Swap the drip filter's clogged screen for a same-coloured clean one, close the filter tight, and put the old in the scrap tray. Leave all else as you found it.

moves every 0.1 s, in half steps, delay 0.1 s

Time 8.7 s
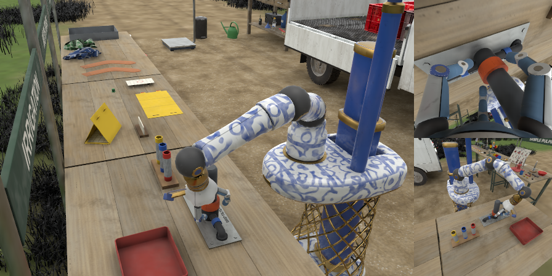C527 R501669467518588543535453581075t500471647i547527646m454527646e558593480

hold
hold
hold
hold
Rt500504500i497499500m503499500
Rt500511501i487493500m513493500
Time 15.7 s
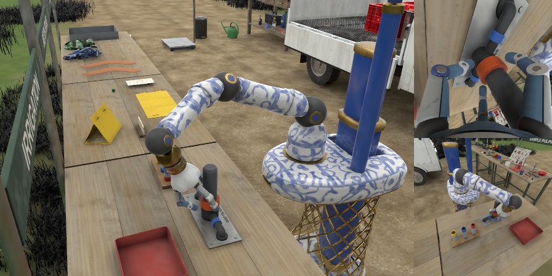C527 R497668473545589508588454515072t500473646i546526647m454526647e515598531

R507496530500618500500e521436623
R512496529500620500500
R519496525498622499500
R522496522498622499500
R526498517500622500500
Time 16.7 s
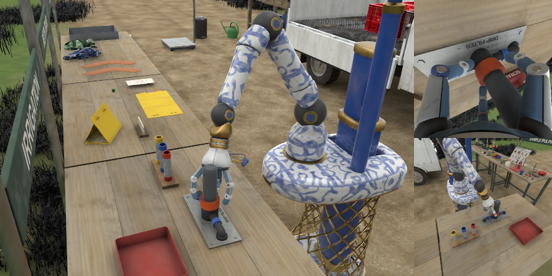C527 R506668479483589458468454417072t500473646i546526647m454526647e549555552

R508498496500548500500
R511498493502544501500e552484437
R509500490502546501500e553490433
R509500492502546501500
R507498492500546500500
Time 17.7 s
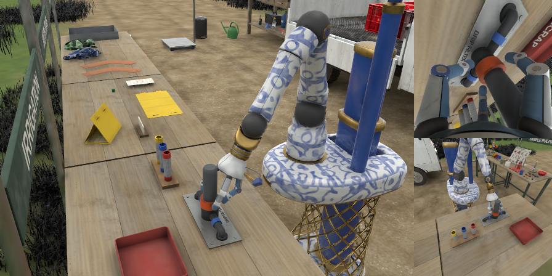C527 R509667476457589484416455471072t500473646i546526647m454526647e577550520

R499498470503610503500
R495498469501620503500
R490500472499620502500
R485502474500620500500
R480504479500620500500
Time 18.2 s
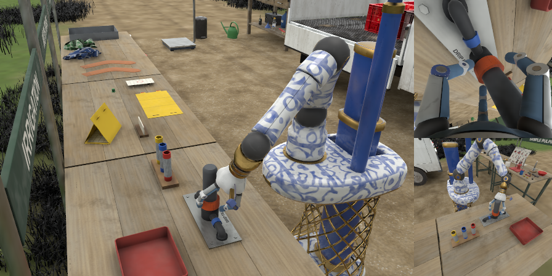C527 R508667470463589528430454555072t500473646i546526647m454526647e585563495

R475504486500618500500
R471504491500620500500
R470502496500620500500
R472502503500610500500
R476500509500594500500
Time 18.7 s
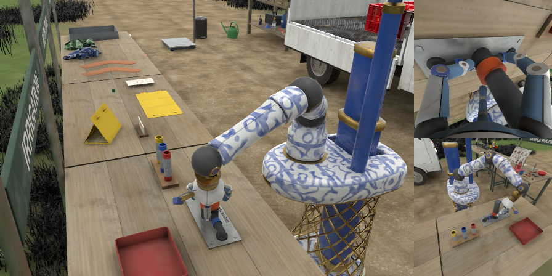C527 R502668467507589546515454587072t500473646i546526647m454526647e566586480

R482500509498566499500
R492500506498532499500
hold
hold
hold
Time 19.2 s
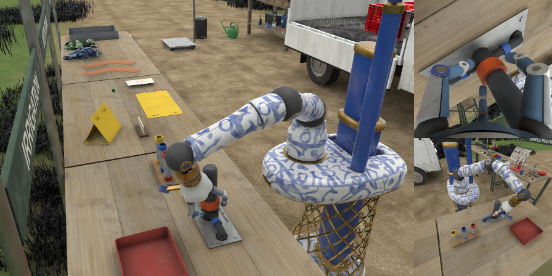C527 R500668469524589539547454575072t500473646i546526647m454526647e554593482

hold
R500498500t500506500i493496499m507496500
Rt500504502i492496500
Rt500504502i492496500m507496500
Rt500504501i494497500m506497500
Rt500507499i494496500m506497500
Rt500508499i495497500m506497500
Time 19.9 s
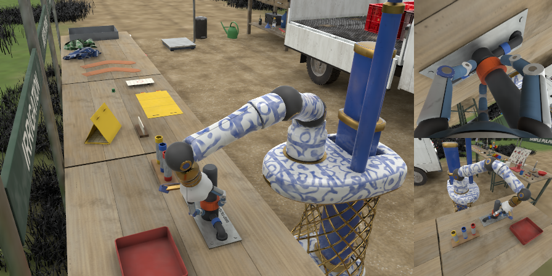C527 R500668468524589539547454575057t500478648i538522647m462522647e554593482

Rt500506499i495497500
Ri493496499m506497500
Rt500503499i492496498m506497499
Rt500504498m507496499
Rt500505497i492497498m508496498
Rt500506497i491497498
R500500500500496500500t500506497i491498498m509497498
R507500498500472500500e525496487
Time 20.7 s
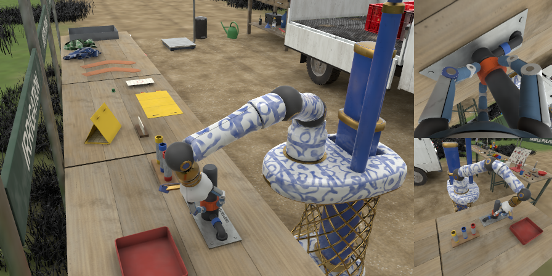C527 R500668469524589539547454576046t500486646i535519647m465520647e554593482

R514498496500442500500
R525498495500410500500
R529498501500392500500
R532498506502382501500t500499501
R530498512502378501500m508498498
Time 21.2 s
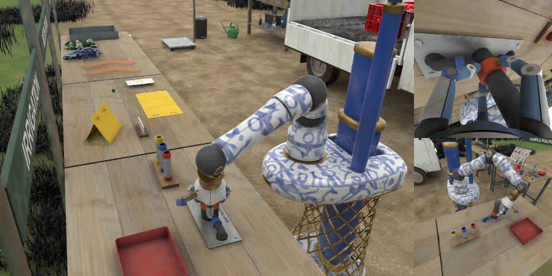C527 R504668468494589545489454588046t500486646i534520647m465519647e569585480

R525498519500378500500t500500501m507499499
R522498524500376500500t500502501m506500500
R518500529502378501500t500504500m505501500
R513500532502378501500t500506499
R503502535501378498500
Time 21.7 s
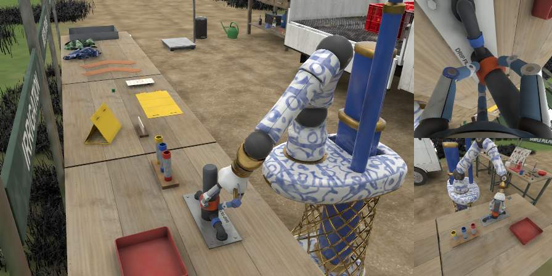C527 R509667471456589516417454530047t500485648i534519647m464518647e587562496

R498502533501384498500
R494500525500410500500
R491500516500438500500
R490502511500452500500
R490502511498456499500e453492552
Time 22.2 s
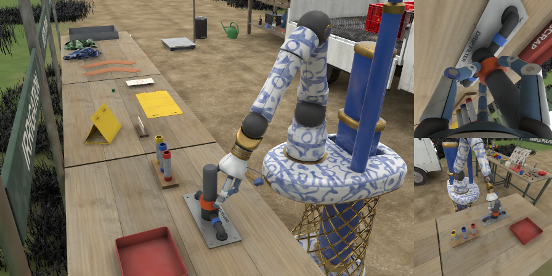C527 R509667476459589480421454460046t500486648i534520646m464519647e578550520

R490502511498458499500
R489502509500456500500
R487500506500456500500
R485500506499456497500e442510569
R486500504499454497500e443514564
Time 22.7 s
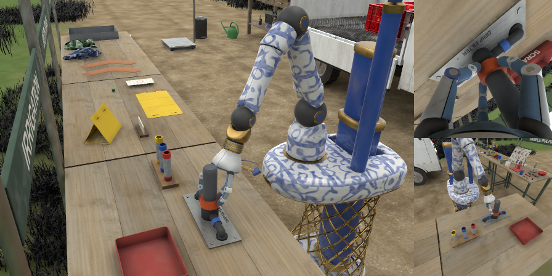C527 R508667479469589466442454433046t500487648i534520646m464520647e565549535

R486500504496454499500e447518560
R484500503496446499500
R477500501498418499500
R469500498498392499500
R466498493496382499500
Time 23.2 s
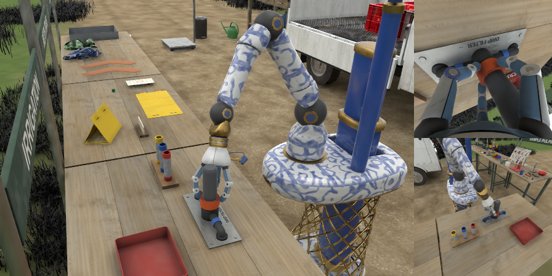C527 R505667480493589456488455411046t500486648i533519646m463518647e550555552

R468500488496380499500e393598526
R471500480496378499500
R475500475498380499500
R482502471498380499500
R488502467498380499500
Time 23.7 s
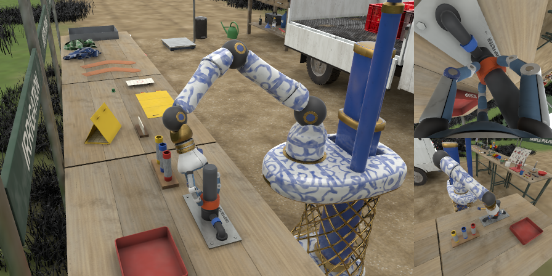C527 R498667478537589473572455448046t500486648i534518646m464519647e524579556

R495500465498380499500
R503500465500384500500
R507500471501402498500
R509500478501428498500t500500498
R508500488500460500500t500498499m504499500
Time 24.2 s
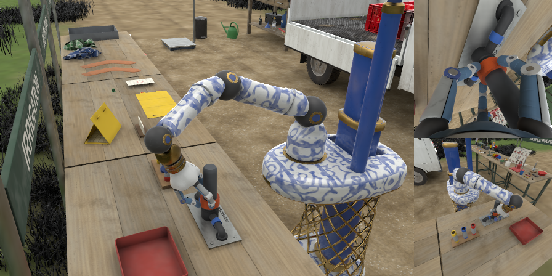C527 R497667472544589516583454530046t500486648i534518646m465519647e516597529

Rt500497499
Rt500499498m503499500
Rt500501498
Rt500497499i507504501m492504501
Rt500494500i508505501
Rt500493501m492505501
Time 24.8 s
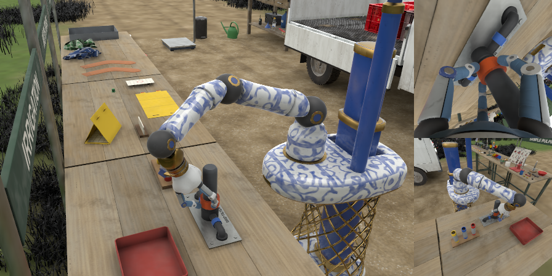C527 R498667471541589521580454539048t500484645i535518646m464519647e517598525

Rt500492501i507505500m494504499
Rt500494501i505504499m496503499
Rm498503499
hold
Ri500501500
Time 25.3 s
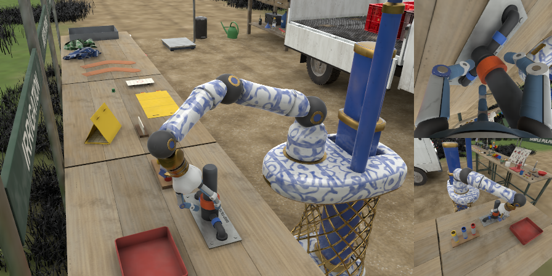C527 R498667471541589520580454539071t500473647i546525646m455526647e517598525

hold
hold
R498500508500528500500
R497500516500560500500
R496500526500592500500
R500498527500610500500
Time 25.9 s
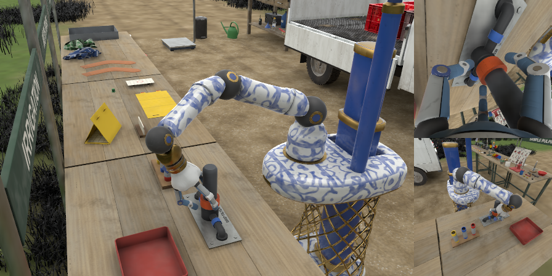C527 R498667473545589508588454515071t500473647i545526647m455526647e516596530

R505496529500618500500
R512496529498622499500
R518498527498624499500
R522498522500624500500
R527498515501620498500
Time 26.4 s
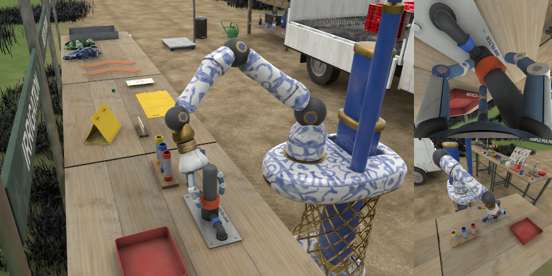C527 R500667478529589464556454431071t500473647i545526647m455526647e525577556

R528500511501622498500
R530500506500618500500
R527500500502614501500
R520500496502590501500
R513498494499564502500
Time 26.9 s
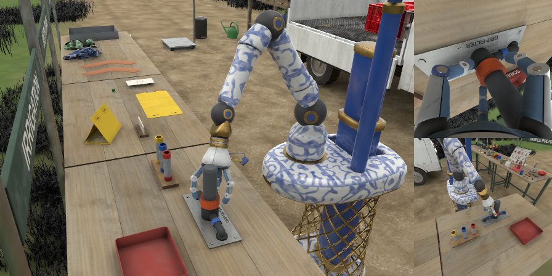C527 R506667479484589457467454417071t500473647i545526647m455526647e551554551

R508498494499548502500e550482445
R508498494502544501500e548486444
R509500492502544501500
R509500492500546500500
R507498492500546500500
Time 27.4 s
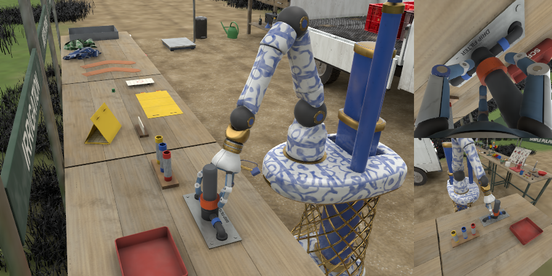C527 R508667478467589468436454439071t500473647i545526647m455526647e565549535

R505498491502544501500e552504437
R506498489502544501500e546508443
R503500490502546501500e540510448
R504500487502556501500e543516438
R501500479501584503500e549530415
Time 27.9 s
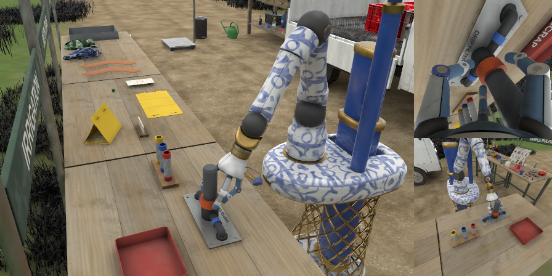C527 R509667476457589484416454470071t500473647i545526647m455526647e578550520

R499498472501610503500e547548395
R495498469501620503500
R491500470499620502500
R485502474499620502500
R480502479500620500500
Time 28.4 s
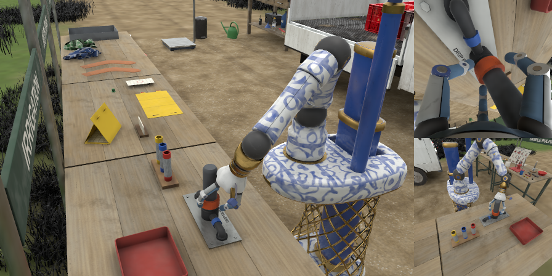C527 R508666470463589527429454553071t500473647i545526647m455526647e586563496

R476502484500620500500
R471502491500618500500
R472502497500618500500
R472500503501612498500
R477500507499594497500
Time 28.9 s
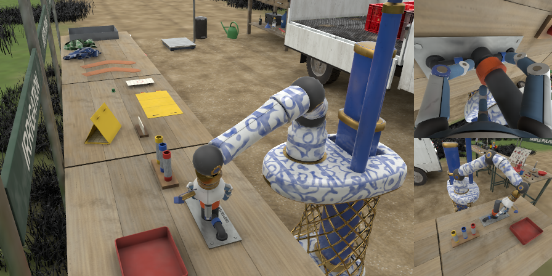C527 R502667468511588545521453586071t500473647i545526647m455526647e562589480

R482500509498568499500
R491498508500536500500
R497498503
hold
hold
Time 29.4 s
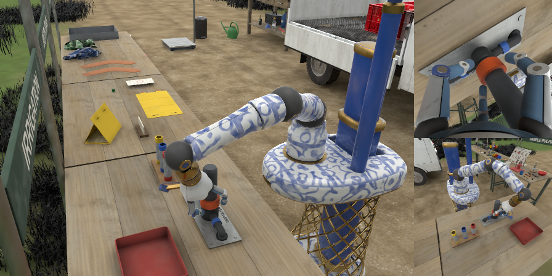C527 R500667469525588540547453575071t500473647i545526647m455526647e554593482

hold
Rt500506500i495498500m504497500
Rt500504502i493496500m508495500
Rt500504501i493496500
Rt500505500i494496500m507496499
Rt500507499i494497500m507496499
Rt500507499i494497500
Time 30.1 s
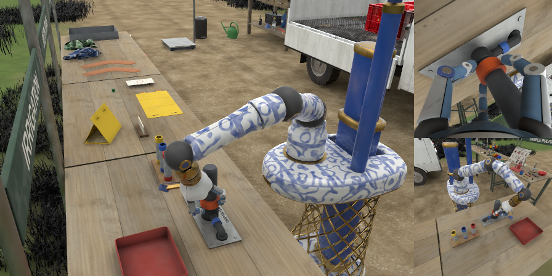C527 R500667469525588540547453575057t500479648i538522647m462522647e554593482

Rt500505499m505497500
Rt500505499i494497500m506497500
Rt500507498i494497500
Rt500509497i493496499m507497499
Rt500510496i492496498m508497498
Rt500510496m509497498
R501500503500496500500
R506498500500470500500
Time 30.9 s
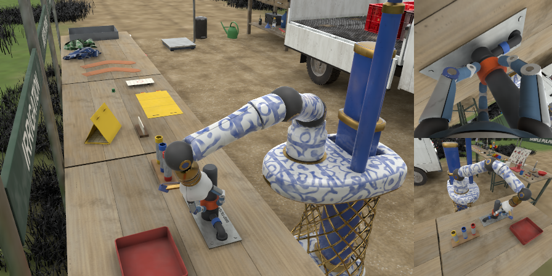C527 R500667468524589540546454575046t500486647i534520647m465520647e554593482

R516498497500442500500
R524498497500412500500
R529498501500390500500
R531498508500380500500
R529498514500378500500
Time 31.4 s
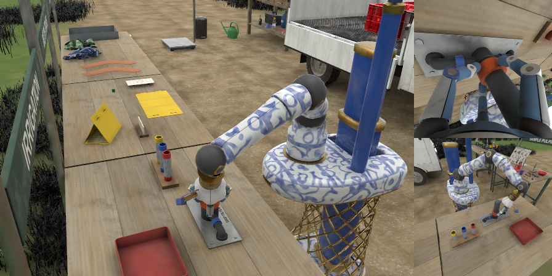C527 R504667467494589545489454588045t500487647i534519647m465519647e568584481

R525498521502376501500
R521498526502378501500
R515498530500378500500
R508498532501378498500t500501499i498501500m508498499
R501500534501378498500i497501500m507499499
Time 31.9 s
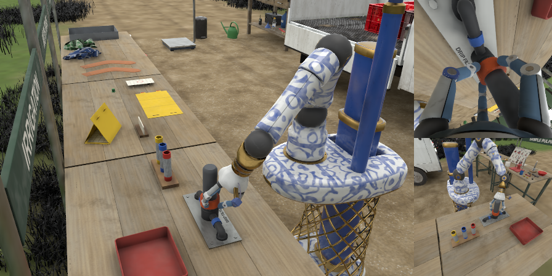C527 R509667471457589515417454531045t500486647i534518647m465519647e586562497

R496500532500384500500t500502498i495502500m505499499
R494500523500408500500t500505497i493503500
R493502515500436500500t500507496i491502499m503499499
R492502510500450500500t500507497i489501499e457488553
R492500510498454499500e455492553
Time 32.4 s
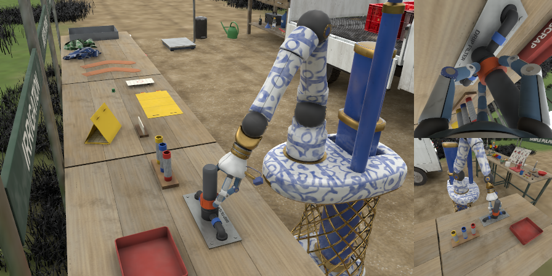C527 R509667476459589480421454460046t500486646i535521647m466517646e578550520

R491500510499456497500
R489500509501456498500
R487498508500454500500
R487498506498452499500e445510566
R486498504498452499500e448514561
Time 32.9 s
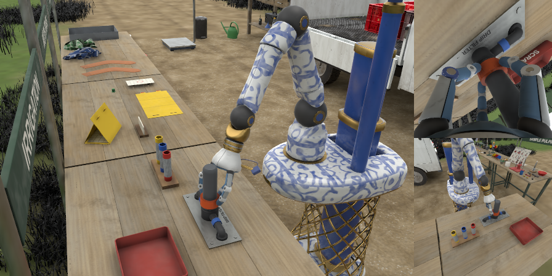C527 R508667479470589466442455432045t500487645i534523648m465517646e565549535

R486498504498452499500t500498502e450516555
R482498503498440499500e437526564
R476500503498412499500m504500500e411546578
R470500501496388499500t500500501i493498499m504501500e395570577
R466498493496378499500t500501500i495498499
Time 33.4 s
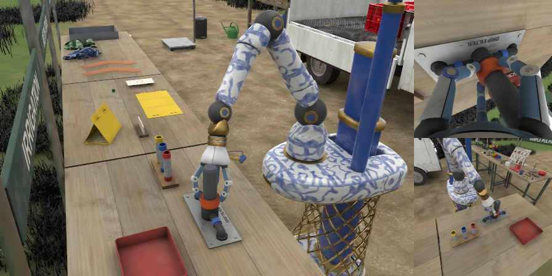C527 R504666480495589455491455411046t500485647i533522648m464515646e550555551

R469500486496380499500t500502500m503501500
R473500481498378499500
R476500475498378499500
R482502471498378499500t500504497i495499499
R490502467498378499500m502500500
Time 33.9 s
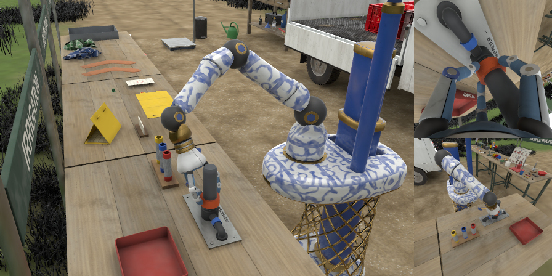C527 R498666478538589475574454451047t500485648i534521648m465515646e524578553

R496502467498378499500i496498499
R502502467500386500500t500505496m502498499
R507500473500406500500t500506497i497498500
R508500482500432500500m502499500
R505500491500466500500
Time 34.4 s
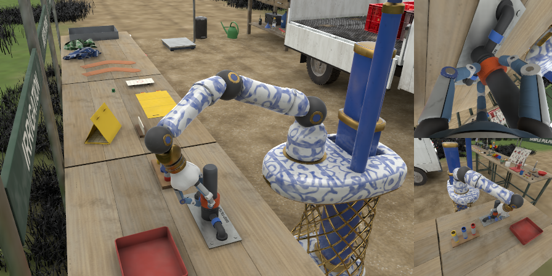C527 R497666472543589517583454532045t500487645i536521648m466514645e517596528

hold
hold
Rt500495500i507504500m494503500
Rt500496499i508505501m492504501
Rt500496499i508505500m492504501
Rt500496499i507504500m493505501
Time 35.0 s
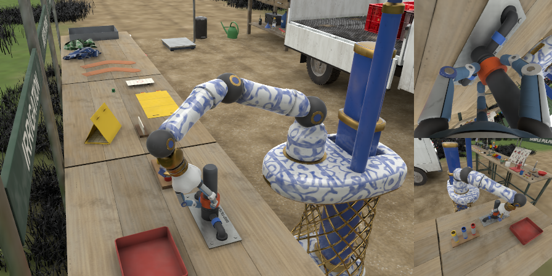C527 R498666471542589521580454539053t500484645i540523648m462516646e518597524

Rt500493501i503502499m495506500
Rt500491502i501501499m496507500
Ri500500499
Ri500500499
hold
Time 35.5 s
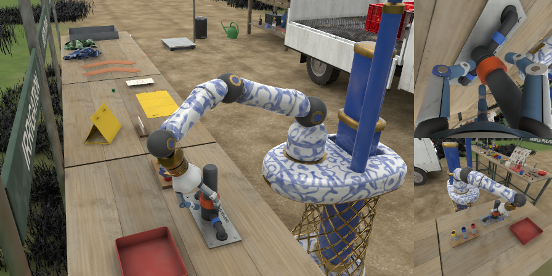C527 R498666471542589520580454539070t500475646i545526648m455524647e518597524

hold
R500494500t500486501i490494500m511495500
R500488500
R503480499t500489500
R502474501
R502466501499500502500
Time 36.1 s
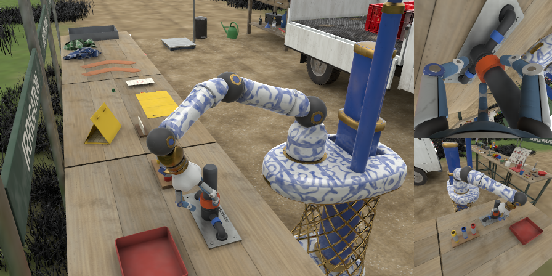C527 R498663471542589520580454539066t500461647i536521647m464521647e518595524

R501458503496500507500
R509448505489500520500
R518442510482500534500
R523440512479500544500
R525446513479500544500
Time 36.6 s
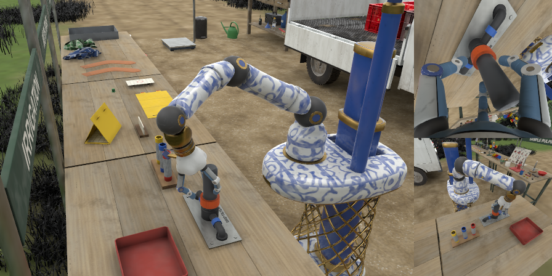C527 R499653472529595514585468541065t500460647i535520647m465520647e523582532

R522460511482500534500
R516472509487500525500
R507486504493500515500
R502494501496500505500
R500500500
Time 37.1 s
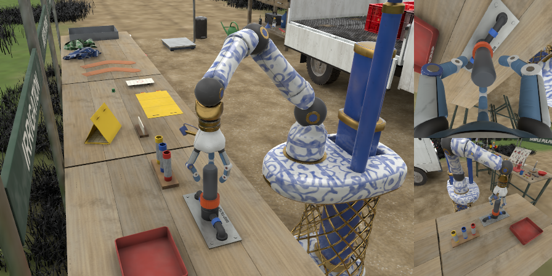C527 R503643474500600501590500544065t500460647i535520647m465520647e538563545

hold
hold
hold
Rt500503500i497498499m503498499
Rt500505500i495497499m505497499
Rm505497500
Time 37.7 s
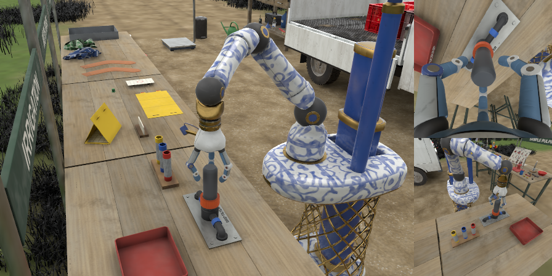C527 R503643474500600500590500544062t500462647i534520647m466520647e538563545

Rt500505500i496498500m504498500
Rt500505500i496498500m504498500
Rt500505500i496498500m504497500
Rt500505500i496498500m504497500
Rt500505500i496498500m504497500
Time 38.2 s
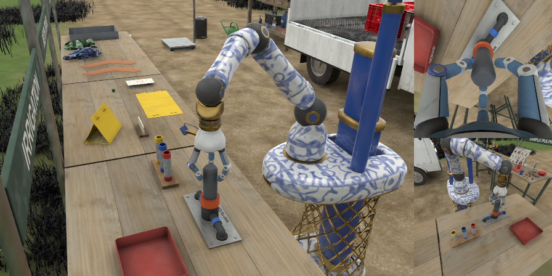C527 R503643474500600500590500544047t500469646i528516646m473516646e538563545

Rt500505500i496498500m504498500
Rt500505500i496498500m504498500
Rt500501500i500499500m501500500
Rt500510496i488492495m513493495
Rt500519491i476485487m524486487
Rt500527486i467481479m532481479
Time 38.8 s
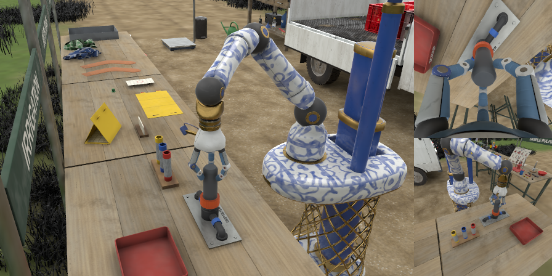C527 R503643474500600500590500544039t500474647i525514646m476514647e538563545

Ri468482480
Rt500525487m530482481
hold
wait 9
R500498500
R500488500t500524488i470480481
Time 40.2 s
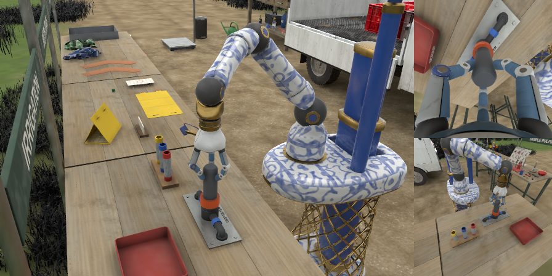C527 R503643474500600500590500544036t500476646i523515646m478513646e538563545

R500478500
R500476500
R500480500
R500488500
R500494500
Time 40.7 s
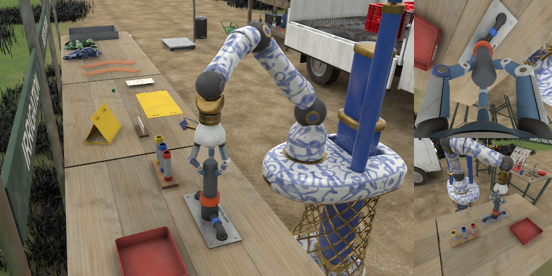C527 R503639474500600500590500544036t500475646i524514646m478513646e540562545

hold
hold
R500476500
R500450500
R500422500
R500404500e513490498
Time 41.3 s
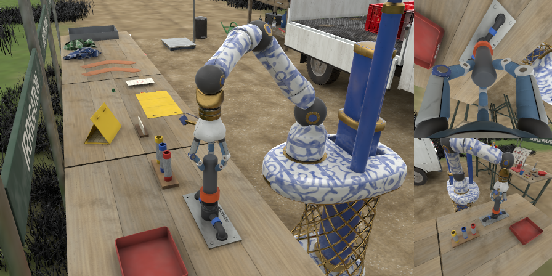C527 R503634474500600500590500544036t500475646i524514646m478513646e541561545

R500388500
R508386502
R544410506500492500500
R583444510500486500500
R606484516500482500500
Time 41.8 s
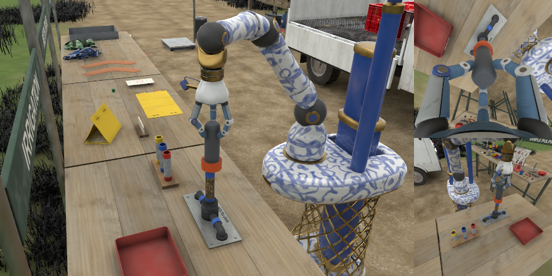C527 R507608474500600499589500545036t500475646i524514646m478513646e547557544

R606524516503482499500
R575570510503488499500
R538604506501494498500
R513624504
R504624501
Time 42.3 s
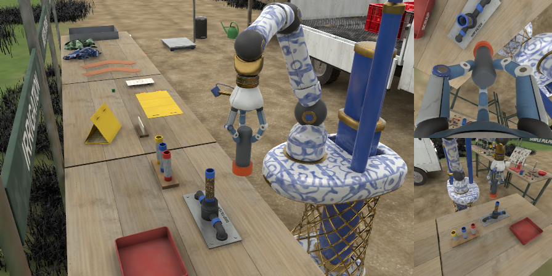C527 R528618477499600500583500556036t500475646i524514646m478513646e563549550

R502618501i469481480
R502612501
R502594501
R500574500
R500552500
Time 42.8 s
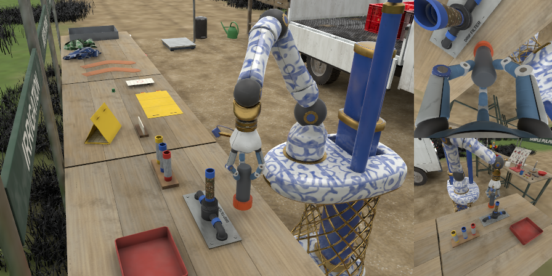C527 R528648477500600500583499556036t500475646i524514646m478513646e552554548

R500536500
R500528500
R500522500
R500514500
hold
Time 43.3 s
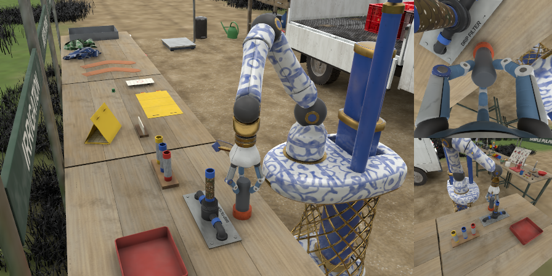C527 R528658477500600500583500556036t500475646i524514646m478513646e547556546

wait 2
Rt500513495i483490492m516490492
Rt500499500i499500500m501500500
Ri501500500m499500500
Rt500499500i501501500m499501500
Rt500499500i501501500m499501500
Rt500498500i502501500m498501500
Rt500492500i506503500m494503500
